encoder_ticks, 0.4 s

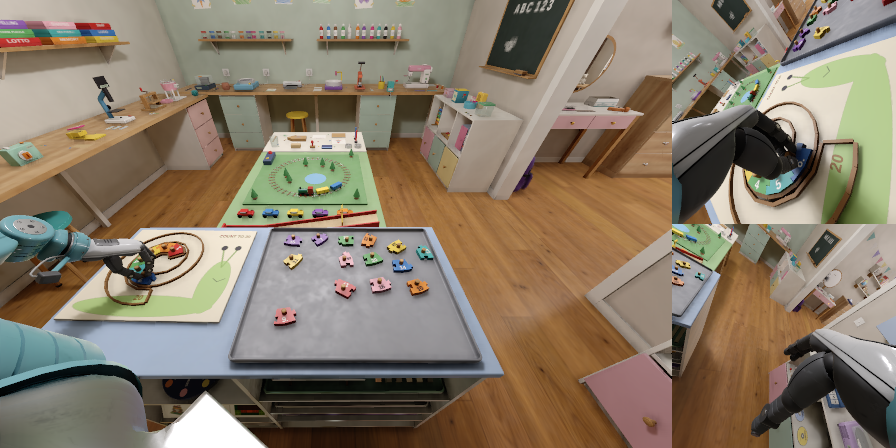R joints 87 122 -43 121 111 -78 8, 311 -480 352, 0 0 -100, 100 0 0, 96, tips 15 -12 123, 21 106 124, 4 106 125. L joints 112 119 -119 75 127 -52 -69, 244 679 36, -1 -2 -100, -99 16 1, 4, tips 15 -36 124, 24 -54 125, 6 -55 125. Torso joints 227. Base. Head 29 41. Camera 176 42 529, 66 37 -65, 49 -87 0
3043,3435,1556,3430,3314,1161,2137,96,15,-12,123,21,106,124,4,106,125,3325,3402,695,2905,3490,1454,1258,4,15,-36,124,24,-54,125,6,-55,125,227,0,0,2048,2383,2511

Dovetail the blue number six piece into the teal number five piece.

3044,3435,1556,3430,3314,1161,2137,96,15,-12,123,21,106,124,4,106,125,3321,3402,699,2907,3487,1454,1262,3,14,-35,124,24,-54,125,6,-55,125,227,0,0,2048,2383,2511
